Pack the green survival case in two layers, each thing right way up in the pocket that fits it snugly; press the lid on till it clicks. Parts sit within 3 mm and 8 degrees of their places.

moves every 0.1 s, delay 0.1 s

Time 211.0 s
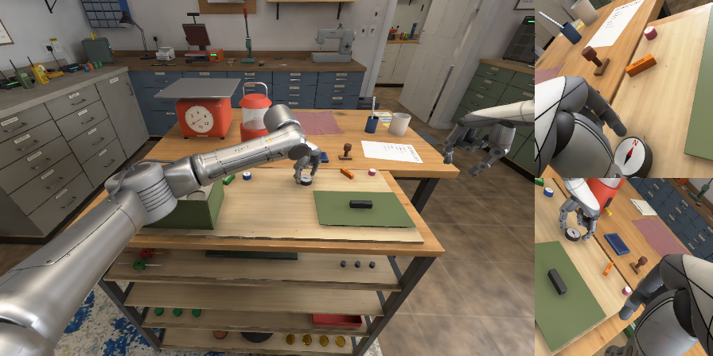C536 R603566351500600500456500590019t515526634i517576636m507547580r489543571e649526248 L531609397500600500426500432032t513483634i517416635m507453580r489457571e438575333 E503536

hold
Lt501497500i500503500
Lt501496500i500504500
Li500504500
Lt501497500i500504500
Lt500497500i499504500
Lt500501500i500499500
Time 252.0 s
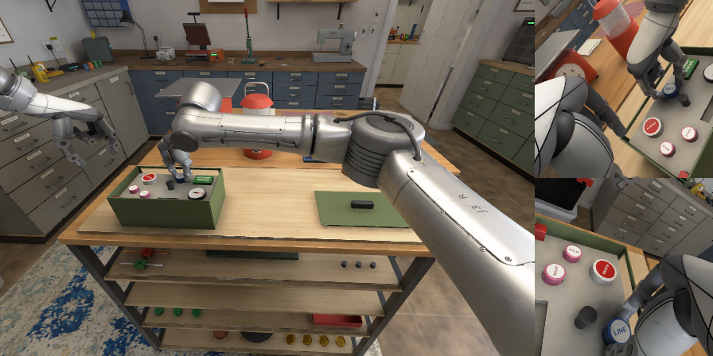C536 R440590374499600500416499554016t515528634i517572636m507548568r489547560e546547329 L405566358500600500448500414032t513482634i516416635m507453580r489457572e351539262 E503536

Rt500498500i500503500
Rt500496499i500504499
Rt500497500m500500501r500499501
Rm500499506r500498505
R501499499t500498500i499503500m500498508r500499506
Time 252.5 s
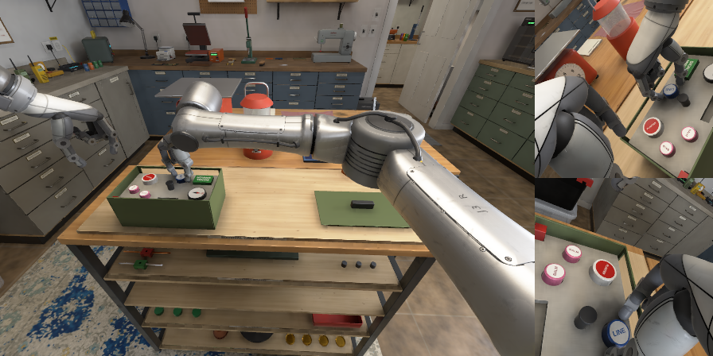C536 R440590374499600500416499554021t514525634i517576635m507548568r489546561e546547329 L405566358500600500448500414032t513482634i516416635m507453580r489457572e351539262 E503536

R502491499t499495500i499506500m500498508r500499506
R506481500t499492500i499509500m500500506r500499505
R520477503500502500500t499491500i500509500m500501504r500498504
R536478508501504500500r500499503
R548484510500506500500e536487501
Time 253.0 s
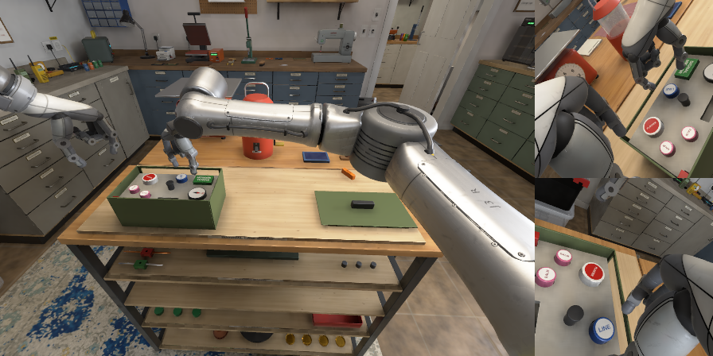C536 R446583375499600500417499555034t513516634i516586635m507547579r489544570e549544330 L405566358500600500448500414032t513482634i516416635m507453580r489457572e351539262 E503536

R553489512500506500500m500500501
R554494512500506500500
R554497512499506500500
R553498512499506499500
R554498512499506499500e536497493
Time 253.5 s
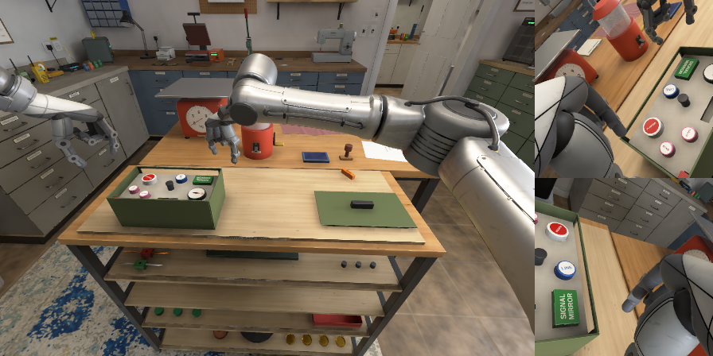C536 R476578383499600501424499565037t513514634i517588635m507547580r489544571e576542328 L404566358500600500448500414032t513482634i516416635m507453580r489457572e351539262 E503536

R554500511500506500500e537496491
R555501512500506500500
R554503512500506499500
R554503513499506499500
R554504513499506500500
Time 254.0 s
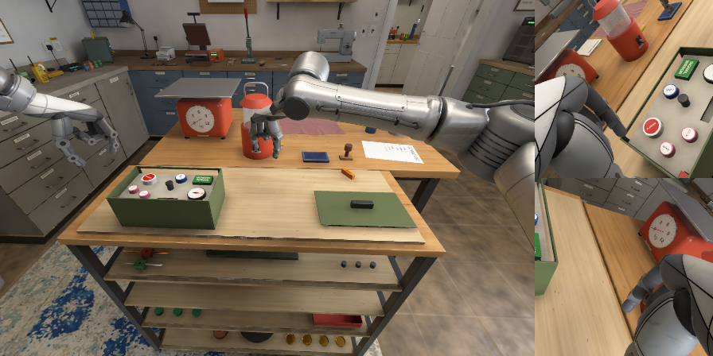C536 R504578390499600500432499573037t513514634i517588635m507547580r489544571e595542323 L404566358500600500448500414032t513482634i516416635m507453580r489457572e351539262 E503536

R554504512500506500500
R554505512500506500500e526499487
R553506512500506499500e523497487
R553508512500506499500
R553509512500506500500
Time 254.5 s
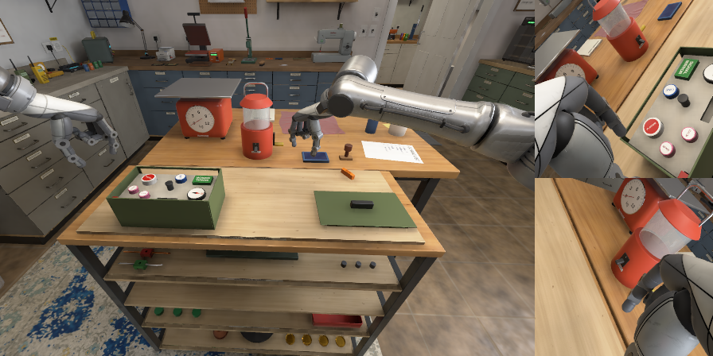C536 R529581397500600500439500579037t513514634i517588635m507547580r489544571e608543317 L404566358500600500448500414032t513482634i516416635m507453580r489457572e351539262 E503536

R553510512500506500500
R552513512500506500500
R551516512500506500500
R549519511500506499500e512505491
R545525510500505499500e511508491
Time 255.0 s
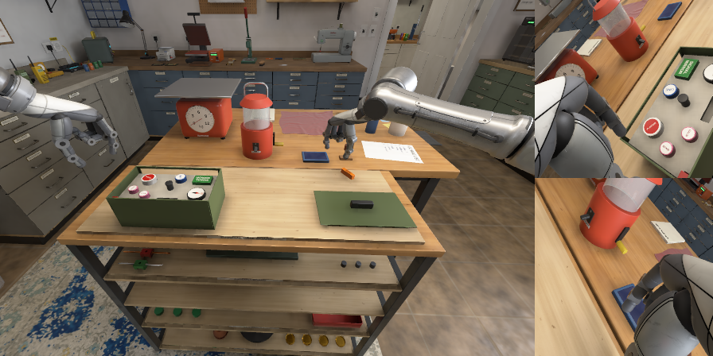C536 R558589404499600500449500586037t513514634i517588635m507547580r489544571e620548309 L404566359500600500448500414032t513482634i516416635m507453580r489457572e350539262 E503536

R537531508500504500500e508513494
R522531504500503500500e504512497
R508525501
R500514499
hold
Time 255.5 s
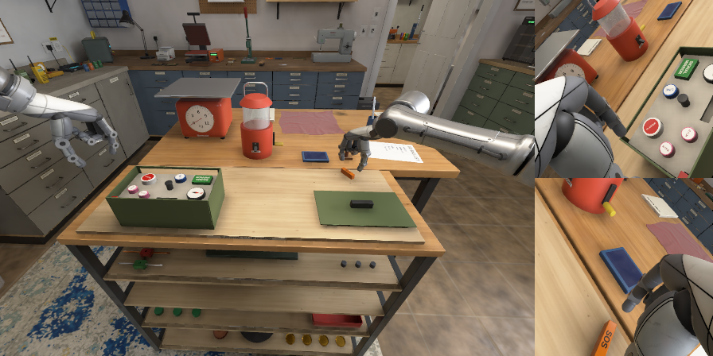C536 R568601407499600499453500588037t513514634i517588635m507547580r489544571e623553307 L404566358500600500448500414032t513482634i516416635m507453580r489457572e350539262 E503536

R500501498
hold
R501502499
R501505499
R501510499
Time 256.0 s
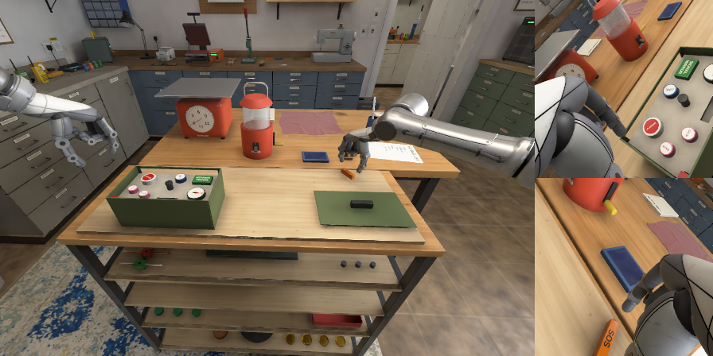C536 R568602407500600500453500588037t513514634i517588635m507547580r489544571e623553307 L404566359500600500448500414032t513482634i516416635m507453580r489457572e350539262 E503536

R501512499
R501513499
R501511499
R501510499
hold
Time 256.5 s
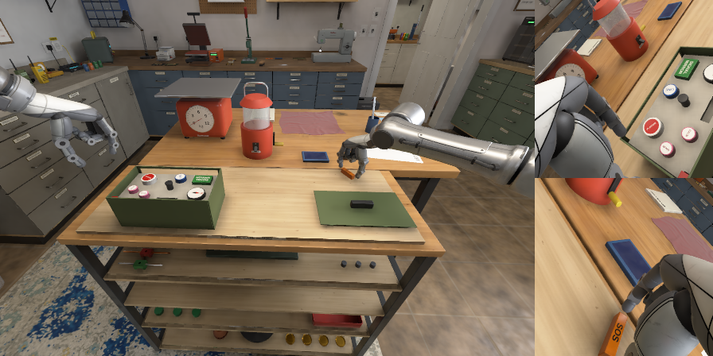C536 R568608407500600500453500588037t513514634i517588635m507547580r489544571e623557307 L404566359500600500448500414032t513482634i516416635m507453580r489457572e350539262 E503536

R501503498
hold
Rt501502500i500496500
R500500499t501504500i500495500
Ri500495500
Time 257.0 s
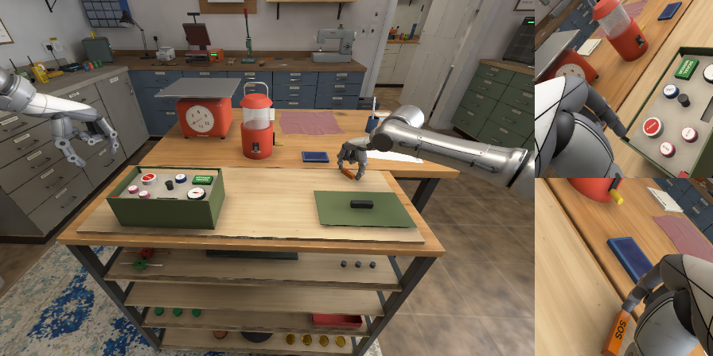C536 R569609406500600500453500588035t513515634i517586635m507547580r489544571e623557306 L404566359500600500448500414032t513482634i516416635m507453580r489457572e350539262 E503536

Ri500495500
Rt500497500i500501500
Rt500503500i500496500m500500499
Rt500509499i500492499m500500497r500500497
Rt501513498i501487498m500500496
R500495499t500512498r500500497
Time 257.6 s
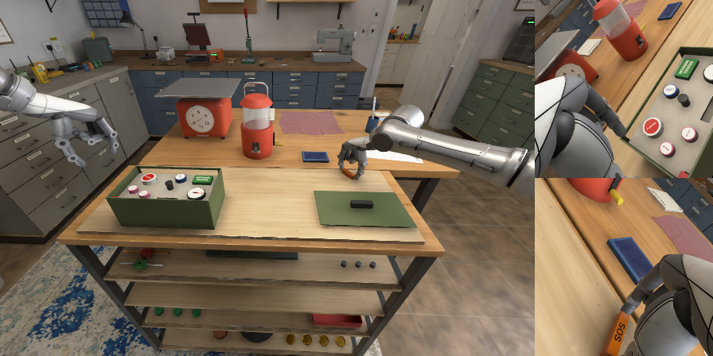C536 R568609407500600500453500588031t513517634i516581635m507547578r489544569e623557306 L404566359500600500448500414032t513482634i516416635m507453580r489457572e350539262 E503536

R500485499t501513499i502486498m500500497r500500497
R494474496500498500500t500513499m500500497r500500497
R483466492500494501500t500513499i501487498m500500497r500500497
R470465487500491501500t501513498m500500497r500501497
R460469483499490502500t501513498m500500497r500501497e490483507
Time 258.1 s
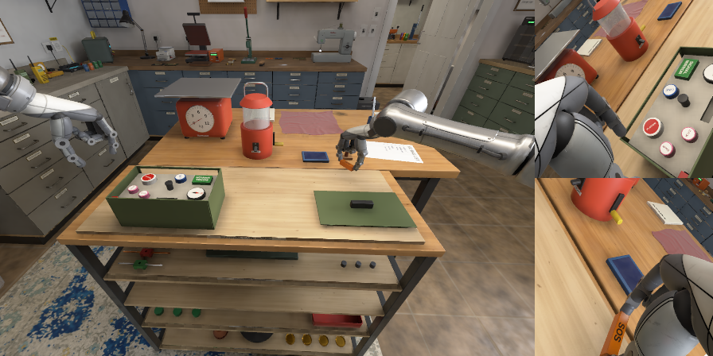C536 R564597405499600500448500585030t513517634i517580635m507547573r489544565e622553307 L404566358500600500448500414032t513482634i516416635m507453580r489457572e350539262 E503536

R454476481498490502500t500513498m500500497r500501497e486486511
R452480481498489502500t500513498m500500497e483488513
R451483480498489502500t500513498m500501497r500501498e482490513
R450486479499489502500t500513498e481492513
R450487479499489502500t500513498r500502499
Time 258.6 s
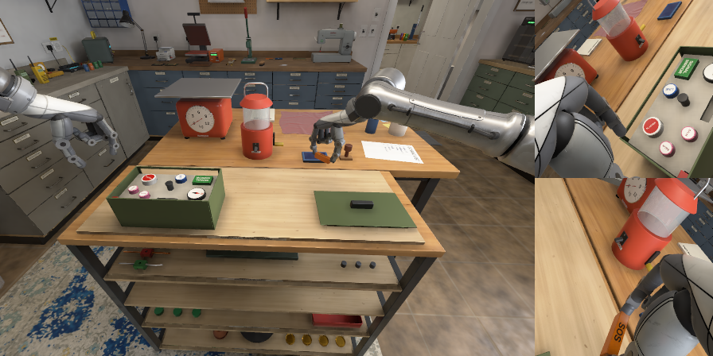C536 R539585395496600497433500574031t513517634i516580635m507548568r489545561e617546311 L404566359500600500448500414032t513482634i516416635m507453580r489457572e350539262 E503536

R450490479498488502500t500513498
R450491479498488502500t500513498
R450492479498488502500t500513498
R450493479498489502500t500513498
R450493479498489502500t500513498e469495515
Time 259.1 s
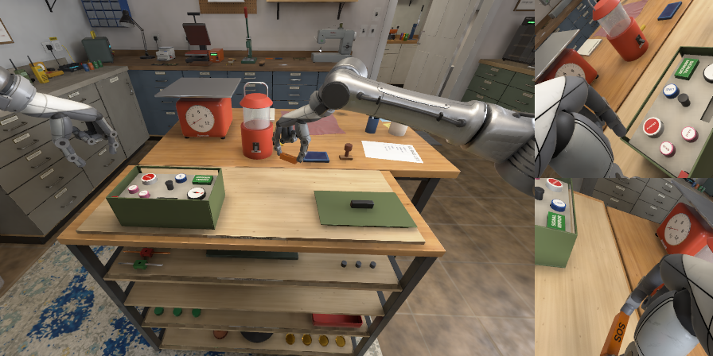C536 R512580384495600493418500558031t513517634i516580635m507548568r489547560e605544318 L404566359500600500448500414032t513482634i516416635m507453580r489457572e351539262 E503536

R449495478498489502500t500513498e466494515
R449496479498489501500t500513498e462496515
R449497479498489501500t500513498e460498514
R449497479498488502500t500513498e458498513
R449498479498488502500t500513498e457500511
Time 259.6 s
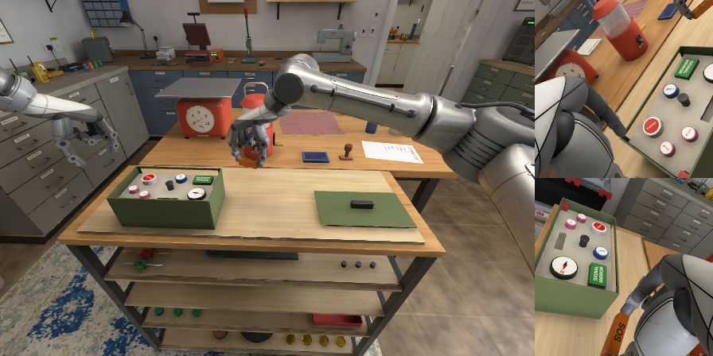C536 R482577372495599487407500538031t513517634i516580635m507548568r489547560e584543327 L404566358500600500448500414032t513482634i516416635m507453580r489457572e351539262 E503536

R449500479498489501500t500513498e455500509
R449501479499489501500t500513498e453498507
R449502479499489501500t500513498
R449504479498489501500t500513498
R449506479498489501500t500513498
